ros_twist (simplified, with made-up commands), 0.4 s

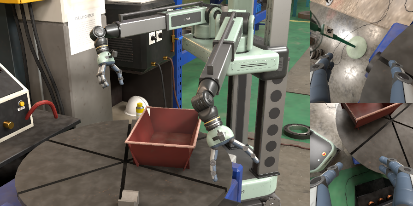R 642 146 180, -16 47 -86, 82 56 15, 86, tips 0 -53 146, 12 50 147, -12 50 147. L 362 836 65, -28 51 -81, 89 -18 -42, 126, tips 0 75 145, 12 -74 147, -12 -74 147. Camera 912 1860 739, -25 -90 -36, -96 27 -2

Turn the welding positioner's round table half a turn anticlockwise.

right_twist: {linear: {x: 0.001, y: -0.009, z: 0.006}, angular: {x: 0.00, y: 0.05, z: 0.01}}
right_gripper: {position: 0.090}
right_thumb: {thumb_x: 0.000, thumb_y: -0.004, thumb_z: -0.002}
right_index: {index_x: 0.000, index_y: 0.006, index_z: 0.000}
right_middle: {middle_x: 0.000, middle_y: 0.006, middle_z: 0.000}
left_twist: {linear: {x: -0.001, y: -0.002, z: -0.056}, angular: {x: 0.00, y: 0.00, z: 0.00}}
left_gripper: {position: 0.126}
left_thumb: {thumb_x: 0.000, thumb_y: 0.000, thumb_z: 0.000}
left_index: {index_x: 0.000, index_y: 0.000, index_z: 0.000}
left_middle: {middle_x: 0.000, middle_y: 0.000, middle_z: 0.000}
